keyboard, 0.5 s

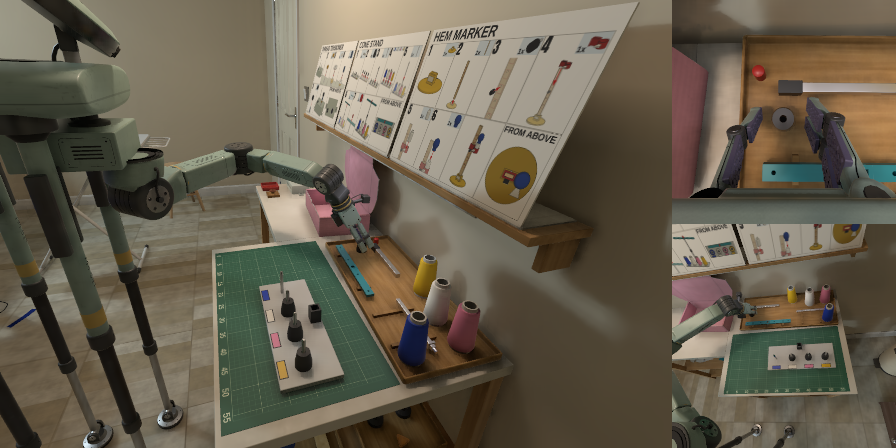R 106 505 945, 47 87 15, 30 0 -95, 55. Base. Camera 549, 2 43 90, 100 -4 0

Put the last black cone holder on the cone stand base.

> f6 x40
